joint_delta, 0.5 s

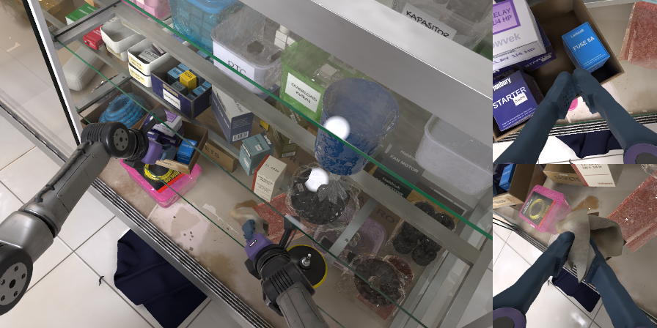R joints 55 -10 -135 28 -110 -15 81, 573 102 54, 46 69 -56, 26 -71 -65, 2. L joints 18 2 23 63 19 -46 155, 596 374 54, 64 -7 -76, 8 -98 16, 0. Torso joints 23. Camera 195 -102 906, 48 31 -82, 63 -77 8

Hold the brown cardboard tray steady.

R511525556536479498264498 L500500500498500501500500
